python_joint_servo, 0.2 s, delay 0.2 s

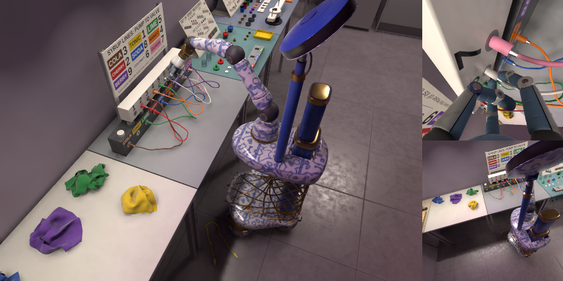R joints 14 35 -9 72 45 60 153, 694 -79 1055, 48 40 -78, -87 31 -38, 22, tips 0 28 102, 12 13 148, -10 5 146. Torso joints 497. Base. Camera -143 1226 2169, 27 -62 -74, -92 -39 -1
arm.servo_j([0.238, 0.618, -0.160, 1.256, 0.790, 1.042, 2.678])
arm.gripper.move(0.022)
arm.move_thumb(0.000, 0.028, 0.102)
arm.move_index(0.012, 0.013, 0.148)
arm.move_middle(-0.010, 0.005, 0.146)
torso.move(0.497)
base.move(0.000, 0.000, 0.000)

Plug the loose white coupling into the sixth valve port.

arm.servo_j([0.241, 0.578, -0.154, 1.338, 0.803, 1.008, 2.640])
arm.gripper.move(0.016)
arm.move_index(0.006, 0.012, 0.146)
arm.move_middle(-0.003, 0.008, 0.145)
